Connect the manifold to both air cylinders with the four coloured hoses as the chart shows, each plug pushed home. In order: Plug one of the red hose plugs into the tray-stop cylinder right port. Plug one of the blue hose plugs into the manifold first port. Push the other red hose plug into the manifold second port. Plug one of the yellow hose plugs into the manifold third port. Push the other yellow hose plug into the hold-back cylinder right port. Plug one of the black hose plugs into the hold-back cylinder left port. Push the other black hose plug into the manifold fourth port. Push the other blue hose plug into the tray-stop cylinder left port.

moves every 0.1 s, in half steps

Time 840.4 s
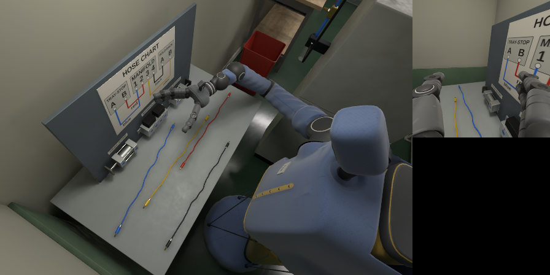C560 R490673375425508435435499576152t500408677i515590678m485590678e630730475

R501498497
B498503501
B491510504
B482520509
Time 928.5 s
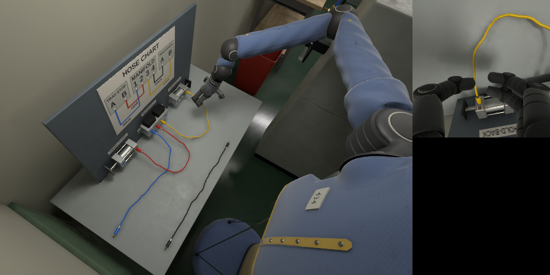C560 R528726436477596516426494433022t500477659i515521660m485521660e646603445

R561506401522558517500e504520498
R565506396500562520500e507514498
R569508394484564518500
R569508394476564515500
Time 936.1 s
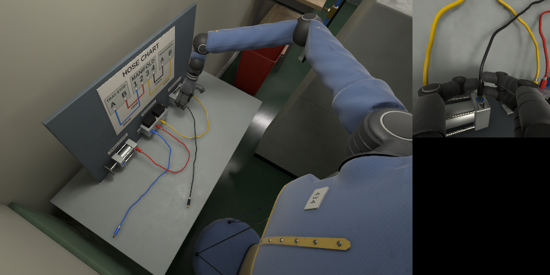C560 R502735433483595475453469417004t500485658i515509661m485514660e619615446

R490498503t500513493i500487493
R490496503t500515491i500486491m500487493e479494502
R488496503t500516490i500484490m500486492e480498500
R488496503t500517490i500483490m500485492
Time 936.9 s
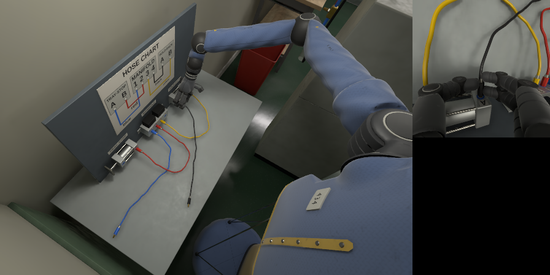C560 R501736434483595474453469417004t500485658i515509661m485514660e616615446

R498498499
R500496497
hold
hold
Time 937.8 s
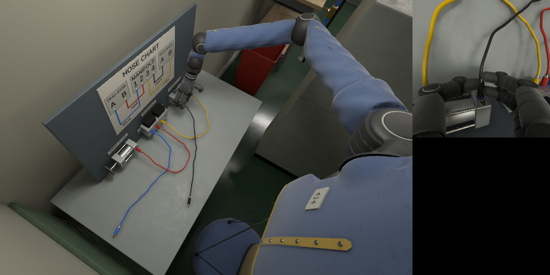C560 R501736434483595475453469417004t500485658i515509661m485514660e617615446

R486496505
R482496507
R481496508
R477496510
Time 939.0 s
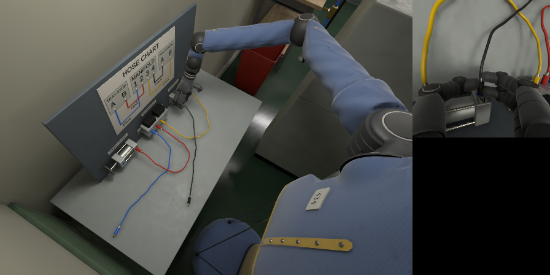C560 R499736435483595475453469417004t500485657i515510662m485513660e616615446

hold
hold
hold
R500496497i500484489
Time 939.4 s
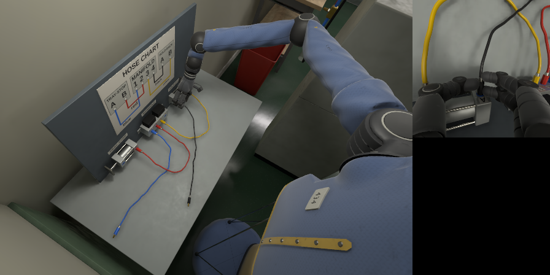C560 R499735435483595475453469417004t500485658i515510662m485513660e616615446

R501496496t500509495i500493494m500493496
R502496497t500498500i500505498m500503499
R502492497t500492502i500511499m500507500
R510478497t500491502i500511499m500508500
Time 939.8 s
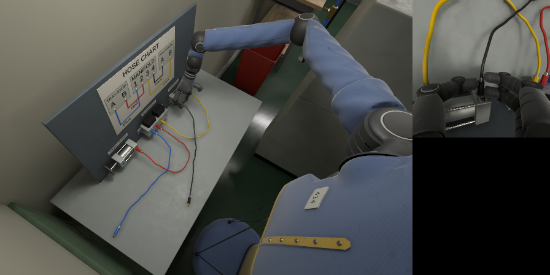C560 R500735435483595474453469417013t500481658i515516660m485518660e616615446

R518462496t500492501m500507500
R525452486502496501500t500498500i500503500m500503500
R526454469505492504500
R523468442514486505500m500499500
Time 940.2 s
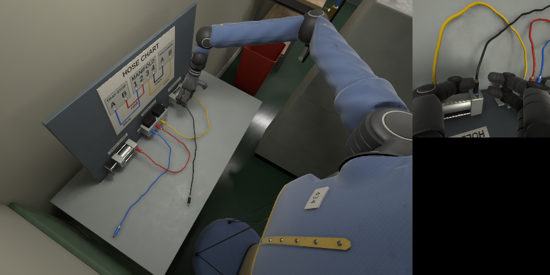C560 R505726431482596477456471415022t500477659i515521660m485522660e623611447

R518484416526480509500
R515496394540472513500e510494500
R514502378552466514500
R515504374558462513500
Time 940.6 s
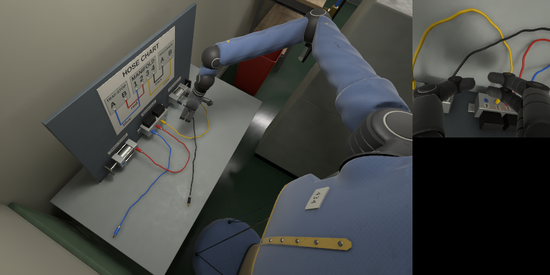C560 R508726409475597504479498402022t500477659i515521660m485521660e625610447

R515506374554458511500
R515506374545452506500
R515506369534446501500e411526489
R517506368525442494500
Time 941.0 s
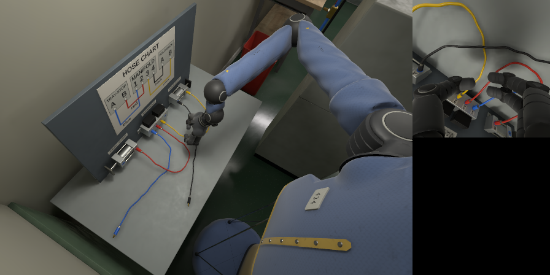C560 R510727383466592522515528405021t500477659i515521660m485521660e609616445

R514502368517438488500
R515504366512436484500
R514504368508436483500e405516477
R513504370506438482500
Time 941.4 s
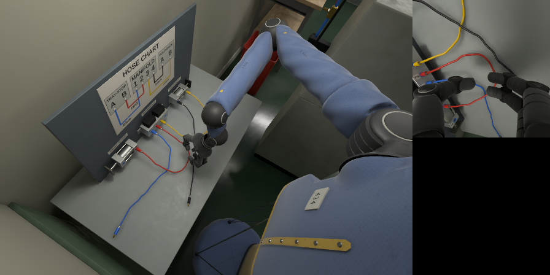C560 R513728355467594513560531426021t500477659i515521660m485521660e586621441

R511504371504440478500
R510502370499442472500
R510502370497444468500e371498441
R509504382497452468500e363470433
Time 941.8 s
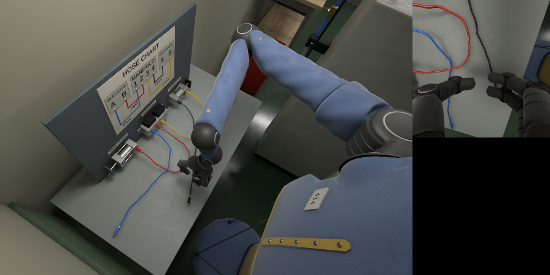C560 R515729328483598503589517458021t500477659i515521660m485521660e558623429

R509508394497460470500e376468432
R507518418497470478500e404466441
R505530439498478483500e423462450
R503542462498482489500e446472462
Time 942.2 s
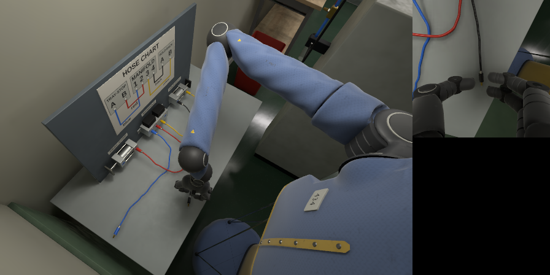C560 R517735312497600501598503478021t500477659i515521660m485521660e533615414

R502552474499484492500e471504476
R500550487498490496500
R501542496498494499500
R501524498
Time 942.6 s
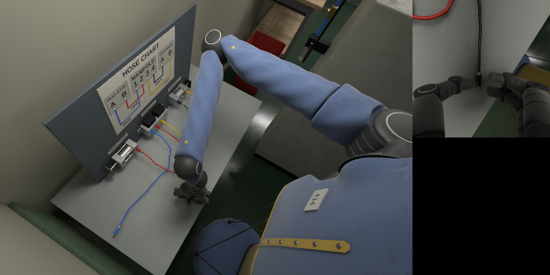C560 R517745311500600500599500486021t500477659i515521660m485521660e528619409

hold
R500498497500500500500
hold
hold
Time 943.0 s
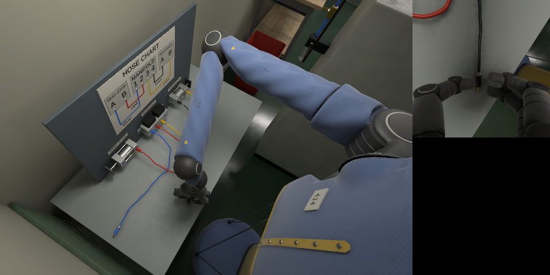C560 R517746310500600500599500486021t500477659i515521660m485521660e529620409

R497502500500498500500
R493506502500496500500
R493510502500496500500
R497512500
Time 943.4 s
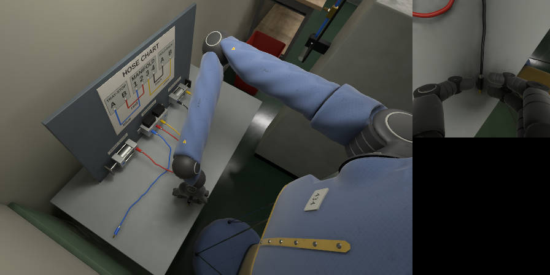C560 R516748311501600500599499488021t500477659i515521660m485521660e529621410

R500518500502498501500
R501520498
R501518496
R501512496t500504500i500496500m500496500
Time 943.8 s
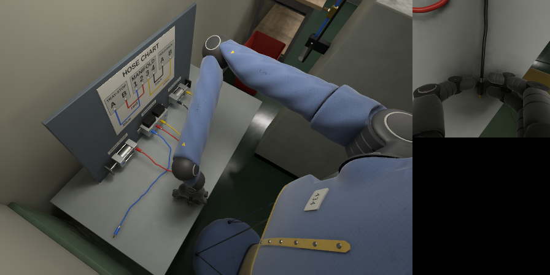C560 R516752311500600500599500489021t500477659i515521660m485521660e530624409

R501506498t500505500i500495500m500495500
Ri500495500
Rt500503500i500495500m500495500
Rt500503500i500495500m500495500
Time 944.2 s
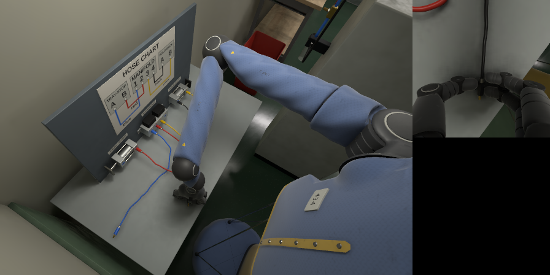C560 R516752311500600500599500489010t500482658i515515660m485516660e530624409

Rm500495500
Rt500498500i500496500m500501500
Ri500495500
hold
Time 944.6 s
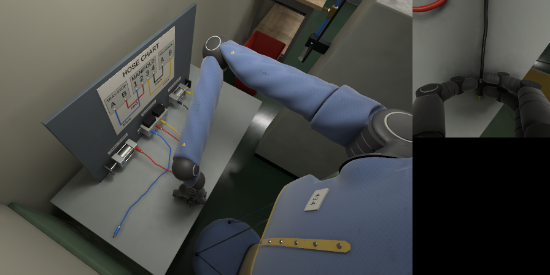C560 R516752311500600500599500489009t500481658i515511660m485515660e530624409

Ri500495500
Rt500503499i500499499m500498499
Rt500510496i500494497m500492497
Rt500517491i500489493m500487493
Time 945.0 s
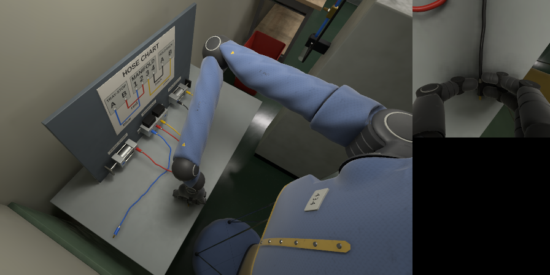C560 R516752311500600500599500489006t500483657i515510659m485514659e530624409

Rt500518490i500487492m500486492
R501496498i500486492
R501474498500502500500m500486493
R501450498499506502500t500515492i500487493m500487494
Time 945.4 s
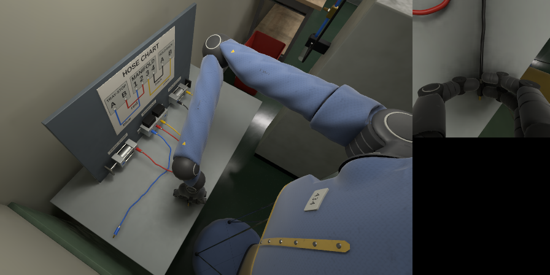C560 R516749312500600500599500488004t500485657i515510659m485514659e530623410

R501426498500516507500t500511494i500489495m500489495e504446518
R500414503500526510500t500512493
R498414519500534517500i500488494m500488494
R496428542500540523500t500514492i500486492m500487493
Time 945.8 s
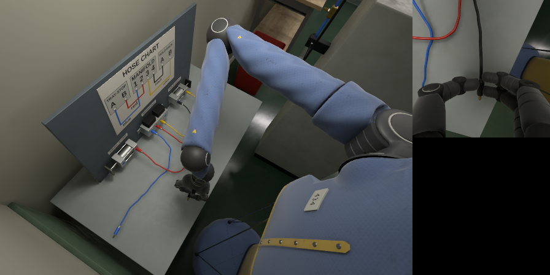C560 R516732315489599500594510468004t500485657i515510660m485514660e532611414

R491454573498550529500t500516491i500485491m500485492
R485480596499558532500t500517490i500484491
R483500610497564528500m500485492e619502574
R479506614493570522500
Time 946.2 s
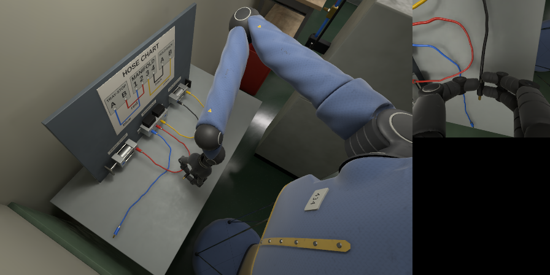C560 R512728336471595507568526431004t500485657i515510660m485514660e552608428

R479510612491572518500
R481510613489572514500
R481510613486572515500e621500548
R481508613485570514500
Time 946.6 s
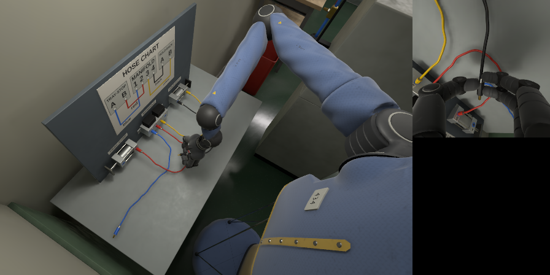C560 R507731361466593515520523405004t500485657i515510660m485514660e575609439

R478508613475566506500
R477506610461558498500
R479504604450548490500
R481504603444542485500e611488518
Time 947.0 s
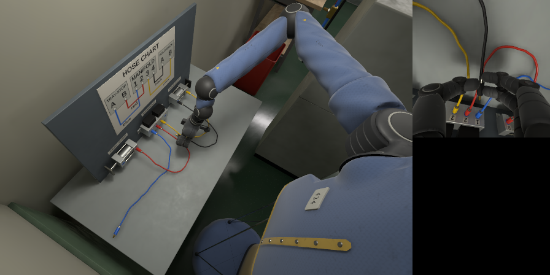C560 R503733384474597500479494402004t500486657i515510661m485514660e601608446

R478504593446534485500e573492509
R472502584454530485500e535500504
R468502566465522486500t500515491i500485491e503506500
R463502552477518490500t500512493i500488493m500488494e480510497
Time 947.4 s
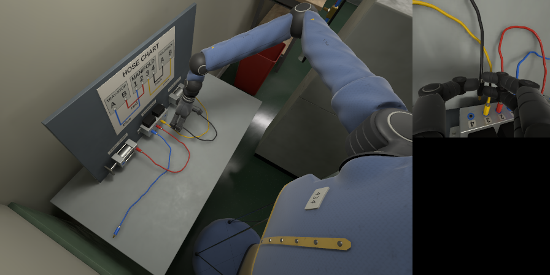C560 R497734400482595475457469415004t500485657i515510661m485514660e609607447

R461504538489512494500e468506496
R465502526497506498500t500512494
R479498512
hold
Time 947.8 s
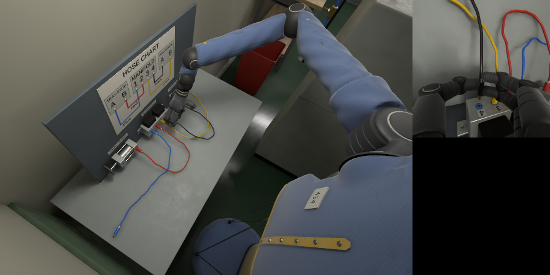C560 R491735405483594472453467418004t500485658i515510661m485514660e604607446

hold
hold
hold
R500498497
R498498499
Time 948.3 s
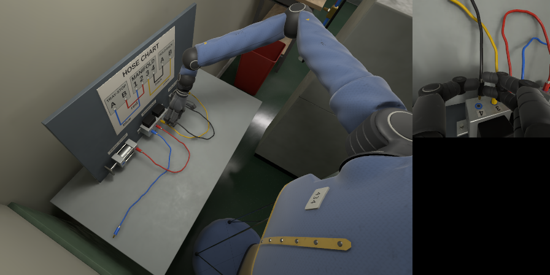C560 R491735405482595472453467418004t500485658i515510661m485514661e604607446

R494496501
R493496502
R492496504
R492496504
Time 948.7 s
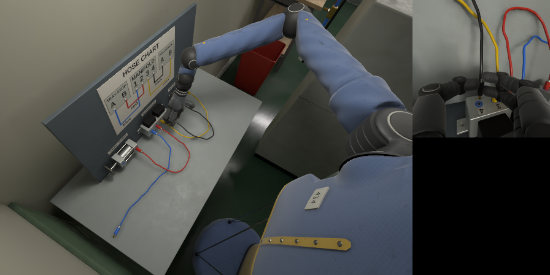C560 R490735406482595472453467418004t500485658i515510661m485514661e603607446

R490496503
R492496501
R493496502
R492496504
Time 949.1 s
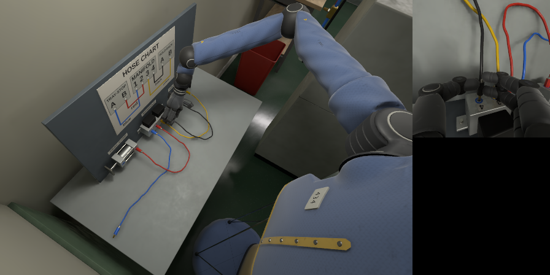C560 R488735407482594472453467418004t500485658i515510661m485514661e601608446

R492498504
R490498503
R490498503t500514492i500486492m500487493
R488496503t500516491i500485491m500486492
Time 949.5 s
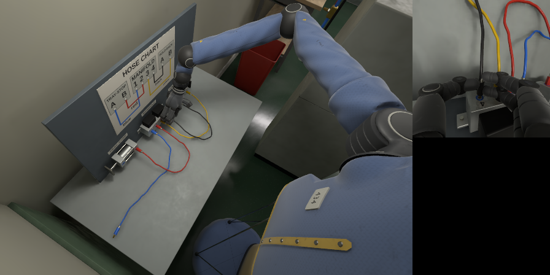C560 R486735409482595473453467418004t500485658i515510661m485514660e600608445

R488498503t500517489i500484490m500484491
R488498503
R486496505
R484496505t500517490
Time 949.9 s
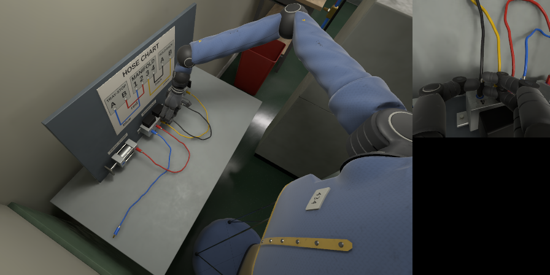C560 R486735409482595473453467418004t500486657i515510661m485514660e599608445

R481496508
R481496508
R482496507
R478496509
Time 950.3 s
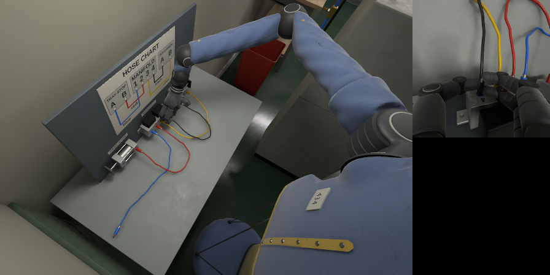C560 R485735410482595473453468418004t500486657i515510661m485514660e598608445

R500498497500500500500
hold
R498498499
hold
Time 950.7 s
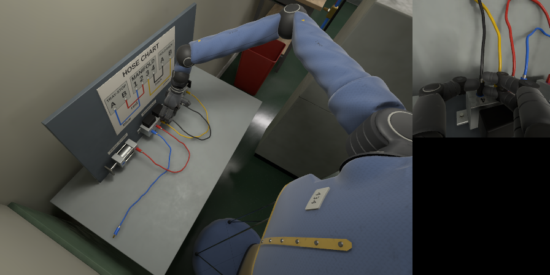C560 R485735410482595473454467418004t500486657i515510661m485514660e599608445

hold
hold
Ri500483490
R498496496t500514491i500486491m500487492
R501496496t500505496i500497495m500495496
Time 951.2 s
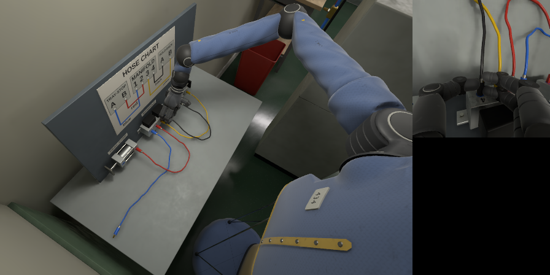C560 R485735409482595473454468418004t500486657i515510661m485514660e599608445

Rt500495501i500507499m500505499
R502494497t500492502i500510499m500507500
R510478497t500491502i500510500m500508500
R517462498t500494501i500507500
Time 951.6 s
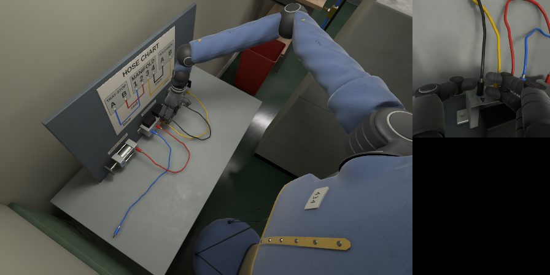C560 R485734409482595473453467418018t500479659i515519660m485520660e600607445

R518452486502498501500t500498500i500502500m500502500
R513454470503496502500t500501500
R494468441511490506500m500499500
R479486414521484508500e459494494
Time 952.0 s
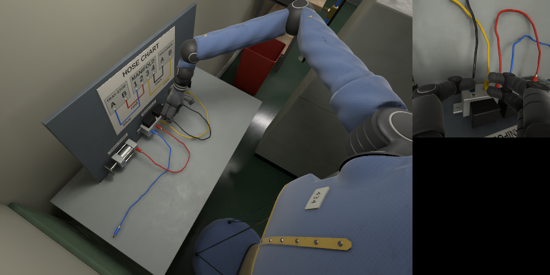C560 R487725404481595475457469415022t500477659i515521660m485522660e603604446

R468498389535478514500e431496488
R461502376544474521500e415500484
R461504371550470523500
R463504370549466522500
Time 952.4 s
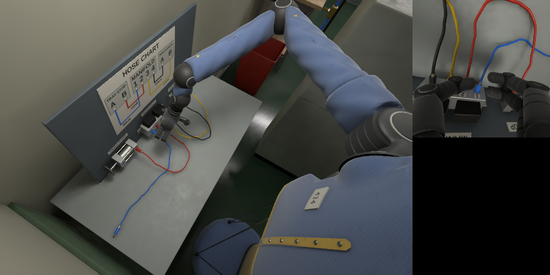C560 R479726380471596500477493403021t500478659i515521660m485521660e584604442

R463504372542462517500e366516452
R461504376533458512500e372512447
R459504374524454505500e383510445
R459502377516452499500e401512446
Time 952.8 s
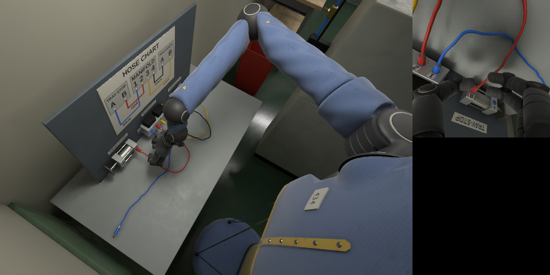C560 R470727354460591512508517402021t500478659i515521660m485521660e556607431

R461504378514450498500e407510443
R461504378511450498500e414508441
R459502377511450498500e415506437
R458502379510452497500e417502433
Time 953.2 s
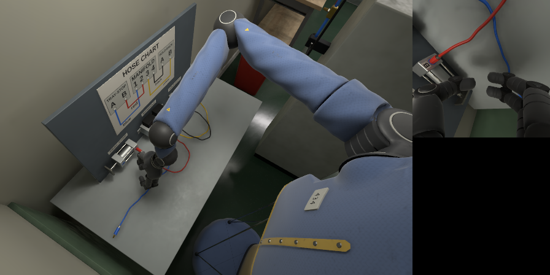C560 R461728328458591506543525413021t500478659i515521660m485521660e535608417

R458502376510452490500
R457500378509454482500
R456500382506458472500
R457500388505462466500e413504393
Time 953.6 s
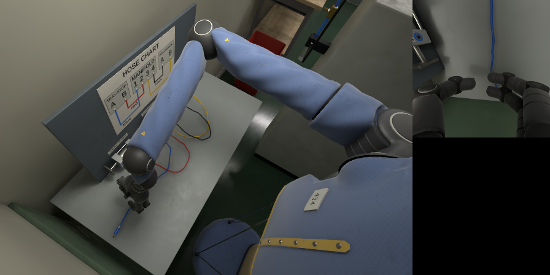C560 R452730303470595499572522435021t500478659i515521660m485521660e514606397

R459502394506466465500e416506385
R465508404507470468500
R473516422504476475500
R480526440503482482500
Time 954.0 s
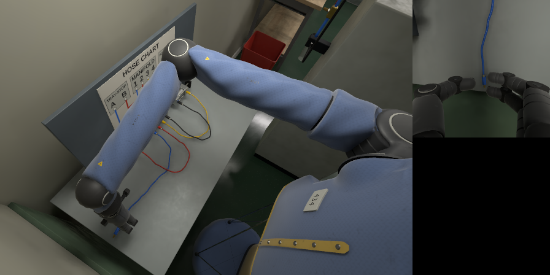C560 R444732283493600499588505453021t500478659i515521660m485521660e498608373

R487542460501486488500
R492552474502488491500
R497552488501492496500
R499544494500494500500
